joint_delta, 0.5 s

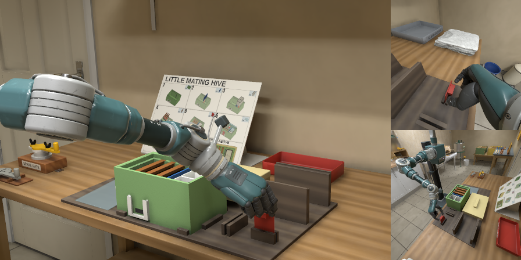R joints 98 84 -122 84 42 -49 129, 519 -634 91, 49 0 -87, 1 -100 0, 26, tips 15 19 125, 15 75 125, 6 44 75, -10 41 66, -21 39 60. Torso joints 688. Base. Camera -405 -1173 553, 77 59 -25, 60 -80 -4

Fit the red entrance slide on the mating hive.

R487487497486499512514494t500505500i500496500m500500499r500499500l500501500 B500500500
